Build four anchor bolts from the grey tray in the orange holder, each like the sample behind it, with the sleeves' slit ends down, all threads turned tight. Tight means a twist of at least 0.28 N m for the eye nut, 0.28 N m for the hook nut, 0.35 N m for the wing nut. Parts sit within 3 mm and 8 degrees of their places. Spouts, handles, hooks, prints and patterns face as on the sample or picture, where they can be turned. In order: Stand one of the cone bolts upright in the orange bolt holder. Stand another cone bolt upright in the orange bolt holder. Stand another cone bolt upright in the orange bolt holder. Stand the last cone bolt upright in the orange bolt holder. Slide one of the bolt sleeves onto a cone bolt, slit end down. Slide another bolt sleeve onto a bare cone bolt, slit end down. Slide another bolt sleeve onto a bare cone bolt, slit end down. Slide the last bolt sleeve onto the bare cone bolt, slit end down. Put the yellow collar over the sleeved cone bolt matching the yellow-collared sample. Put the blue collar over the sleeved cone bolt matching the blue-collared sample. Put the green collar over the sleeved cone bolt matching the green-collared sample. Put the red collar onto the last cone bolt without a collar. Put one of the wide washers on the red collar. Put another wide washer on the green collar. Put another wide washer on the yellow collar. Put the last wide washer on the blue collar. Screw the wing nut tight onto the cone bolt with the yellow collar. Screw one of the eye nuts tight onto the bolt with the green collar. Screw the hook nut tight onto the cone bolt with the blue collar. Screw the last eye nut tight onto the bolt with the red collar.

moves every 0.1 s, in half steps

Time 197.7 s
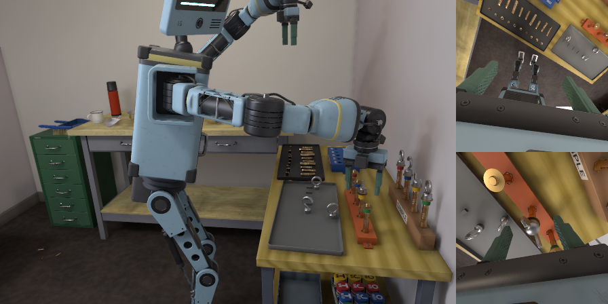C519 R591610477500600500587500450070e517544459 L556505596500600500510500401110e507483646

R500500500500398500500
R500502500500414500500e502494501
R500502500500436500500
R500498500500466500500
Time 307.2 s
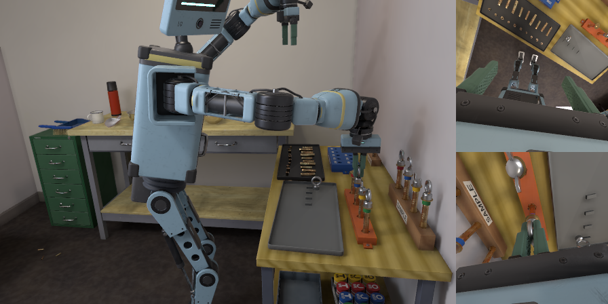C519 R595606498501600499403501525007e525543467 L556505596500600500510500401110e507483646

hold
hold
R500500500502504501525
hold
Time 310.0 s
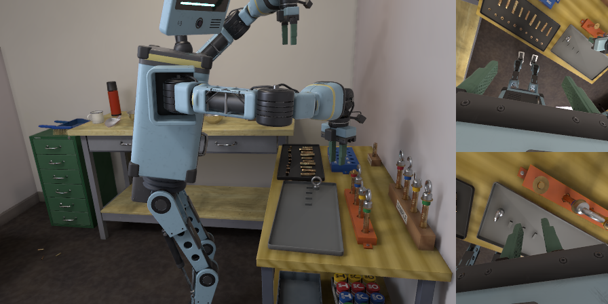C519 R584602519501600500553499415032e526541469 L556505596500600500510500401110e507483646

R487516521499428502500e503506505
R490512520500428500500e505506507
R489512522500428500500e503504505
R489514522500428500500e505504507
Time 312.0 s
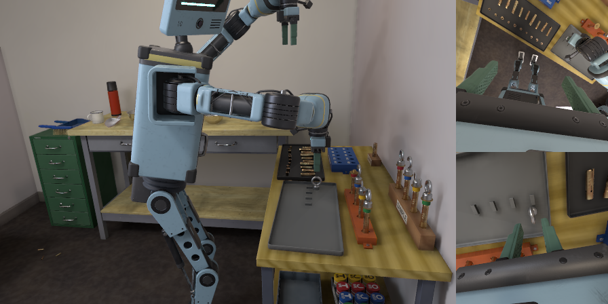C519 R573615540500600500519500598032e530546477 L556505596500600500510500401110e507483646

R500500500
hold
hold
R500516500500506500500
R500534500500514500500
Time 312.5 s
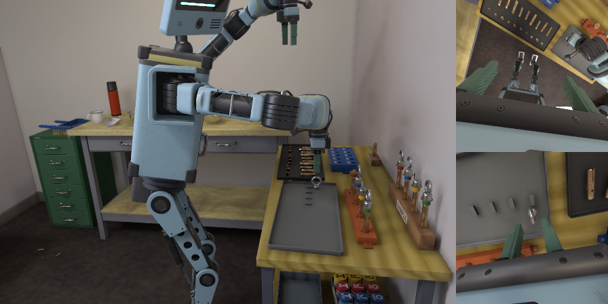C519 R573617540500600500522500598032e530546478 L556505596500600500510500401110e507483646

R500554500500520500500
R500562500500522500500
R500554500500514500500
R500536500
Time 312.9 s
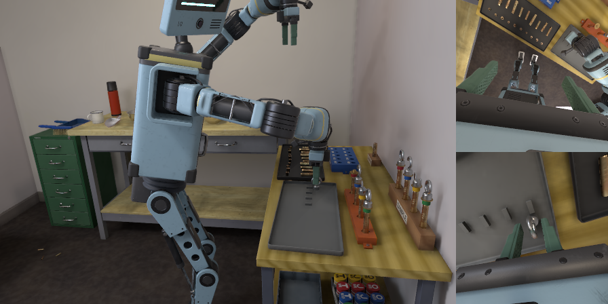C519 R573629540500600500533500594032e530552479 L556505596500600500510500401110e507483646

R500518500
hold
hold
hold
R500500500500500500468
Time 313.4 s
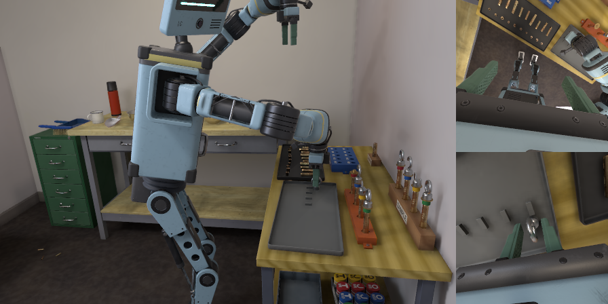C519 R573630540500600500533500594032e530554480 L556505596500600500510500401110e507483646

hold
hold
hold
hold
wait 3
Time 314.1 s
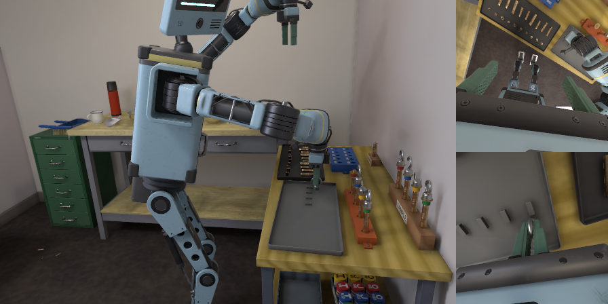C519 R573630540500600500533500594007e530554480 L556505596500600500510500401110e507483646

R501480498500502500500
R505460494500508500500
R518448486500520500500e499470492
R527450478500532500500e501470493
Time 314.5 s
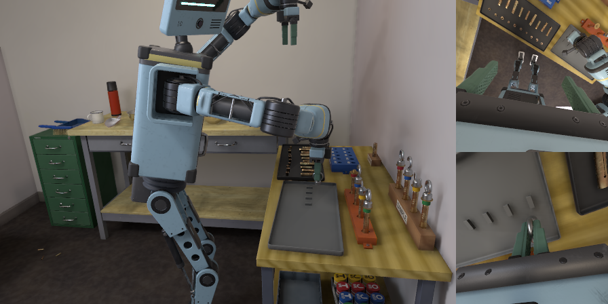C519 R575624538501600500540500592007e530550478 L556505596500600500510500401110e507483646

R534452474500538500500
R532456472499540502500
R535452472500540500500
R534454474500540500500
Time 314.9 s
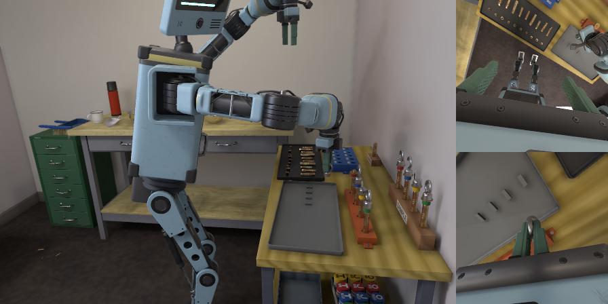C519 R582613533500600500564500577007e530545477 L556505596500600500510500401110e507483646

R534456474500540500500
R534454474500538500500
R534454474500538500500
R534456474498540499500
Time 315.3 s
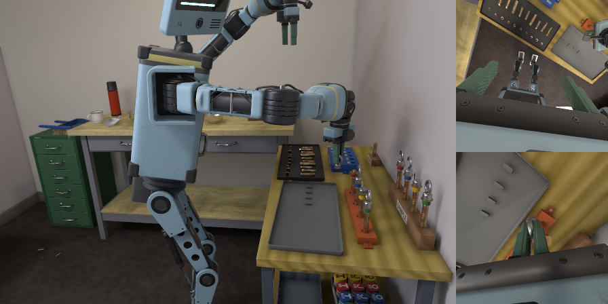C519 R589604527500600500584500555007e531542477 L556505596500600500510500401110e507483646

R534454474498540499500
R534456474500538500500e505474510
R534456474500538500500
R532462475500538500500
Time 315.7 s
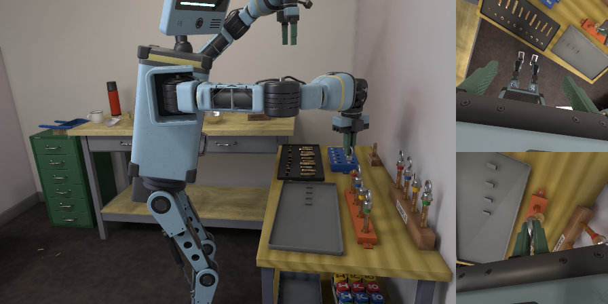C519 R596594521500600500596500528007e532537479 L556505596500600500510500401110e507483646

R522490482500526500500
R511518491500514500500
R503522497
R503508500
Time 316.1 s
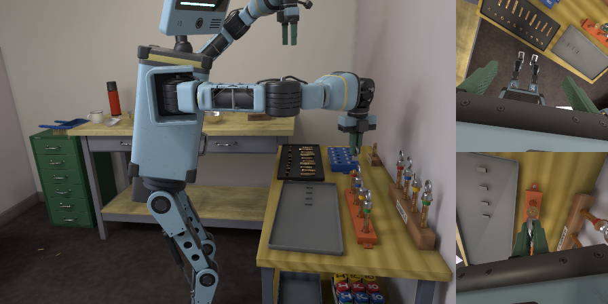C519 R599595519500600500599500514007e532538481 L556505596500600500510500401110e507483646

hold
hold
R500514500
R500528500
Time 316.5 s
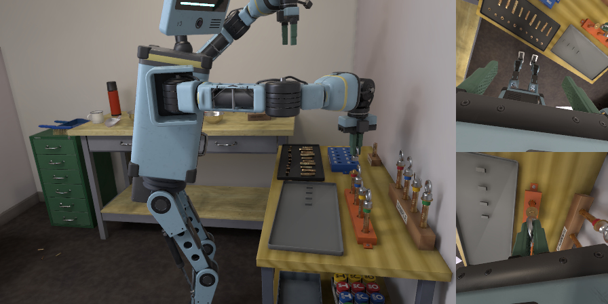C519 R600596519500600500599500515007e533538481 L556505596500600500510500401110e507483646

R500538500
R500540500
R500532500
R498518499
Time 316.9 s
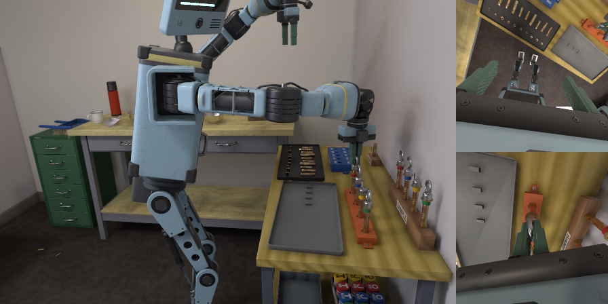C519 R600604519500600500599500515007e533542481 L556505596500600500510500401110e507483646

R500506500
hold
hold
hold
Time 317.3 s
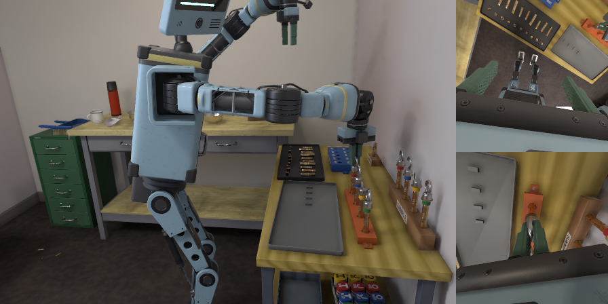C519 R600604519500600500599500515007e533542481 L556505596500600500510500401110e507483646

R500502500500524500500
R500502500500552500500e500496500
R500502500500580500500
R501502498500598500500
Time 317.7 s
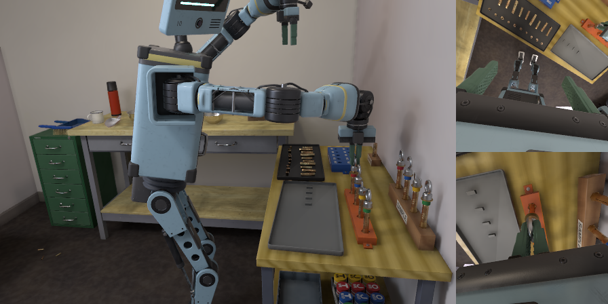C519 R600604519501600500596499471007e533542481 L556505596500600500510500401110e507483646

R501502498500606500500e502500501
R501502498500608500500
R500502500500608500500
R498502499500610500500e501500498
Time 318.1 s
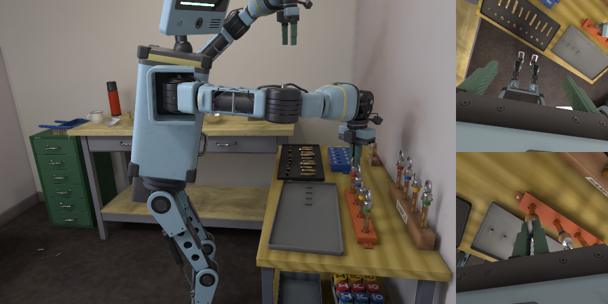C519 R600604519501600500547499412007e533542481 L556505596500600500510500401110e507483646

R498502499502608501500
R498502499502608501500
R500502500500608503500e500498503
R500502500500608503500
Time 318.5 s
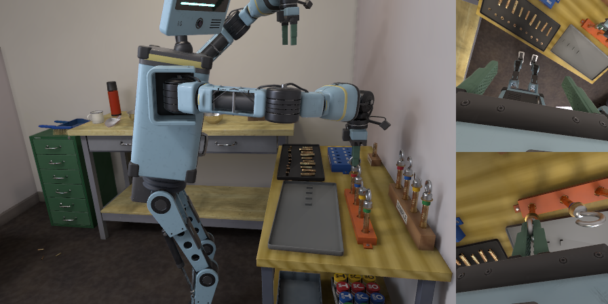C519 R600604518501600500469500405007e533542481 L556505596500600500510500401110e507483646

R498502499500608500500
R497502500500608500500
R498502499502608501500e500498500
R500502500502610501500
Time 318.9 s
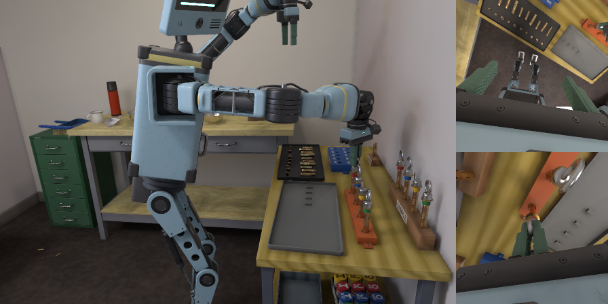C519 R600604518501600500410500456007e533542481 L556505596500600500510500401110e507483646

R499502502500608500500
R499502502500608500500
R499502502502608501500e498500499
R500502500503606500500
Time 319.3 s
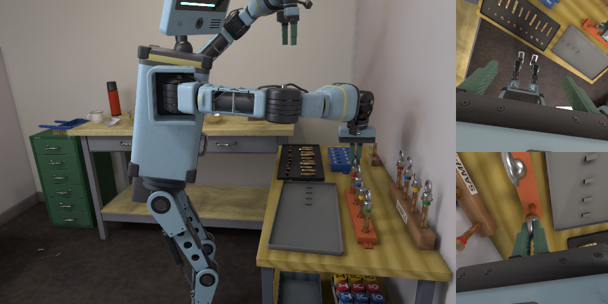C519 R600604518500600499406500534007e533542481 L556505596500600500510500401110e507483646

R499502502501588498500
R499502502500564500500
R500502500500536500500
hold
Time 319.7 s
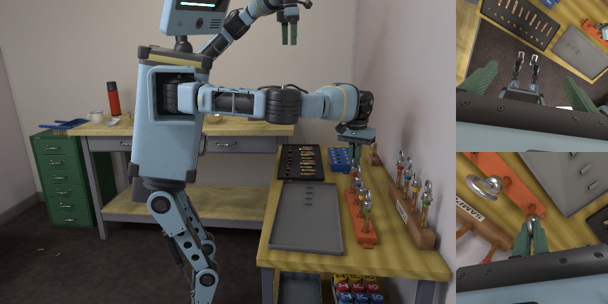C519 R600604518500600499427501568007e533543481 L556505596500600500510500401110e507483646

R500502500500502500500
hold
hold
R500502500500500500540
R500502500500500500540
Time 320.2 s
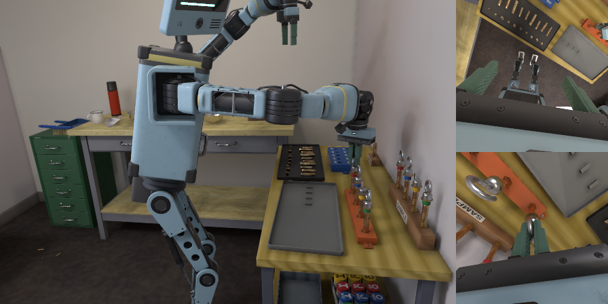C519 R599605518500600499427501568015e533543481 L556505596500600500510500401110e507483646

R500502500500498500540
hold
hold
hold
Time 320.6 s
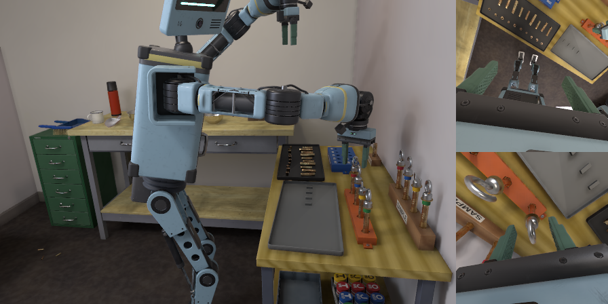C519 R599605518500600499427501568055e533543481 L556505596500600500510500401110e507483646

R500500500500496500500
R500500500500476500500
R500500500500450500500e500494500
R500500500500420500500
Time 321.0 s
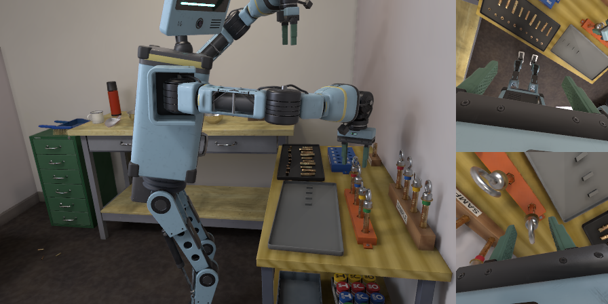C519 R599605518500600499415501553055e532543481 L556505596500600500510500401110e507483646

R502498501502400501500
R500500500502392501500e500498500
R500500500500388500500
R500500500500390500500
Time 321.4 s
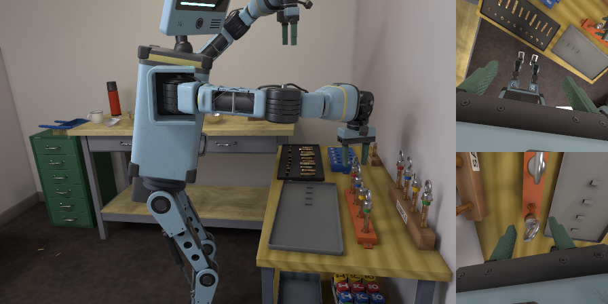C519 R600605518500600500402500479055e533542481 L556505596500600500510500401110e507483646

R500502500500388500500
R500500500500388500500e500496500
R500500500500390500500
R502500501500388500500
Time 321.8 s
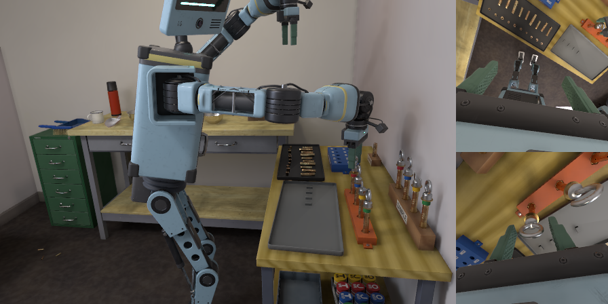C519 R600605518501600500450500414055e532542481 L556505596500600500510500401110e507483646

R500502500500388500500e500498500
R500500500500388500500
R500498500500390500500
R500500500500390500500
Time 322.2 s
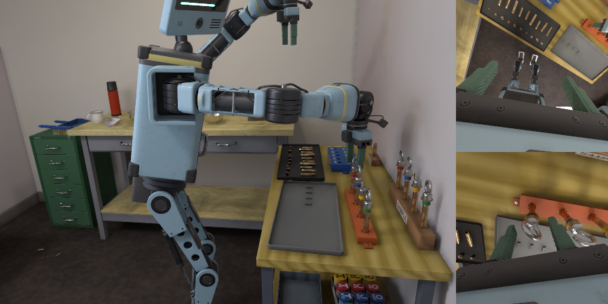C519 R600605518501600500529500404055e532543481 L556505596500600500510500401110e507483646

R500500500500390500500e502496501
R500500500500390500500
R500500500500388500500
R500502500500388500500
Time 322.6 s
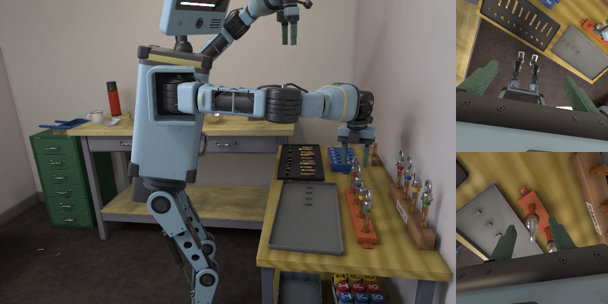C519 R600605518500600500590500456055e532542481 L556505596500600500510500401110e507483646

R500500500500388500500e502496501
R500500500500388500500
R500500500498388499500
R500500500500388500500
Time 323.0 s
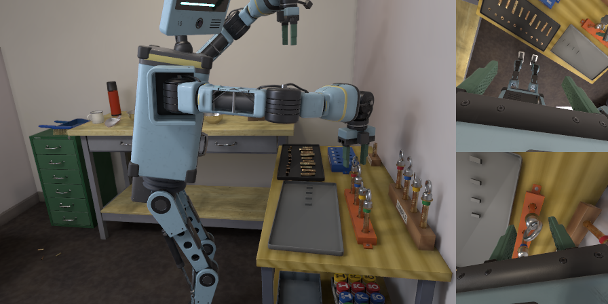C519 R600605519500600500593500537055e533543481 L556505596500600500510500401110e507483646

R500500500500390500500e500494500
R500500500500390500500
R500500500500388500500
R500500500500388500500
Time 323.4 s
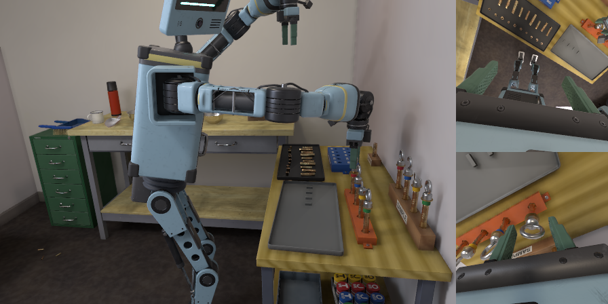C519 R600605519500600500536500593055e533542481 L556505596500600500510500401110e507483646

R500500500500392500500e500496500
R501500498500410500500
R500500500500432500500
R500500500500462500500
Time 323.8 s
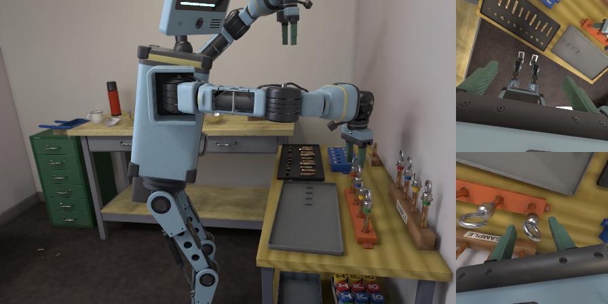C519 R600605519500600499471501596055e533542482 L556505596500600500510500401110e507483646

R500500500
R500500500500498500500
R500500500
hold
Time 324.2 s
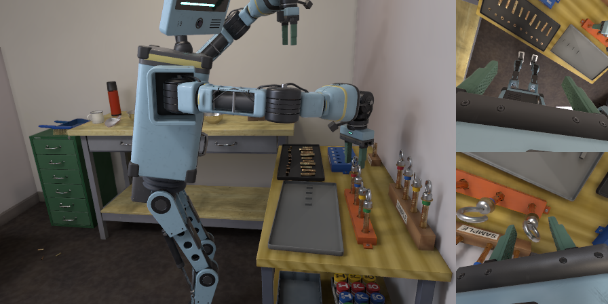C519 R600605518500600499465501594055e533542481 L556505596500600500510500401110e507483646

R500500500500502500460
R500500500500500500460
R500500500500500500460
R500500500500500500460
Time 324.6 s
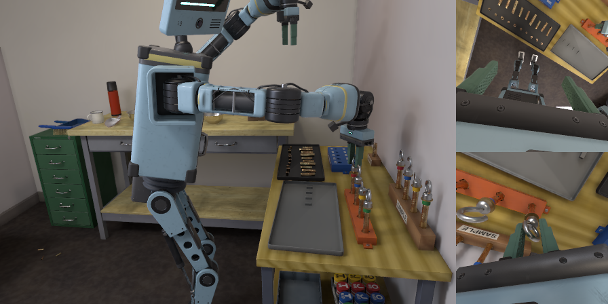C519 R600605519500600499465501594018e533542481 L556505596500600500510500401110e507483646

hold
hold
hold
hold
R500500500500504500500
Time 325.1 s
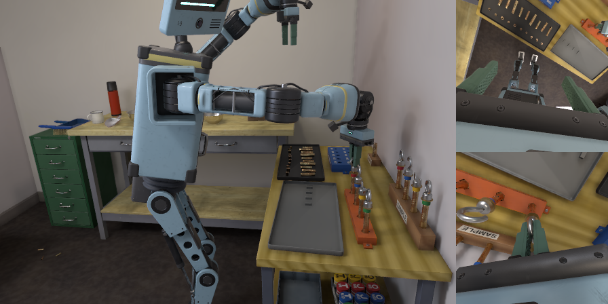C519 R600605518500600499466501594007e533542481 L556505596500600500510500401110e507483646

R500500500500526500500
R500500500500552500500
R500500500500578500500e501496498
R500500500500600500500
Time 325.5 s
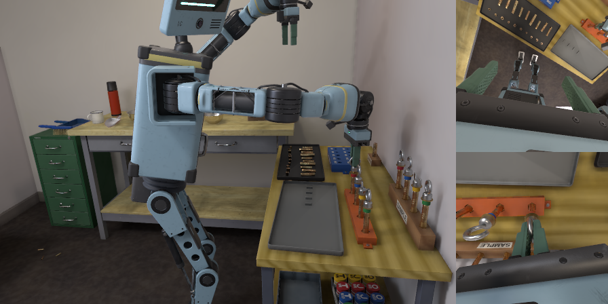C519 R600605519500600500510500600007e533542481 L556505596500600500510500401110e507483646

R500500500500610500500
R500500500500610500500
R500500500500610500500e499496502
R500500500500612500500
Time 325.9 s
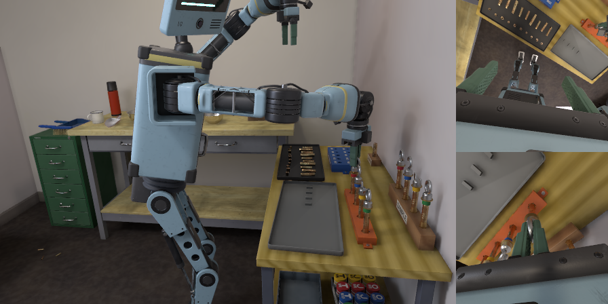C519 R600605519500600500580500561007e533542481 L556505596500600500510500401110e507483646

R500500500500612500500
R500500500500612500500
R500500500500612500500e502496501
R500500500499610502500
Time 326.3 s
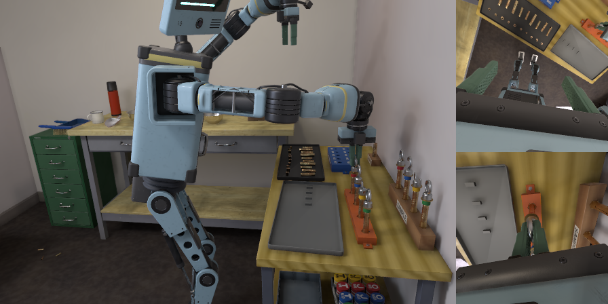C519 R600605519501600500598499483007e532542481 L556505596500600500510500401110e507483646

R500500500499610502500
R498500499500612500500
R498500499500612500500e500498497
R498500499500612500500
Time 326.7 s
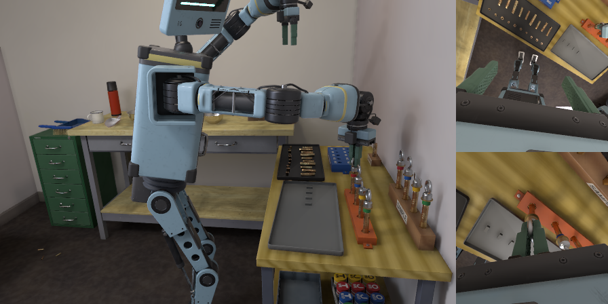C519 R600605519501600500554499416007e532543481 L556505596500600500510500401110e507483646

R500500500500612500500
R500500500502610501500e502498501
R500500500502610501500
R499500502500610500500
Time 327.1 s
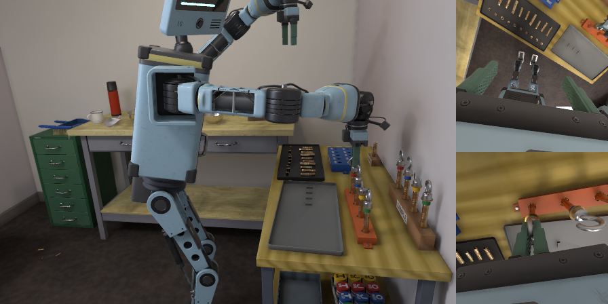C519 R600605518501600500476500403007e533542481 L556505596500600500510500401110e507483646

R499500502500612500500
R499500502502612501500e502498501
R500500500502612501500
R499500502502612501500
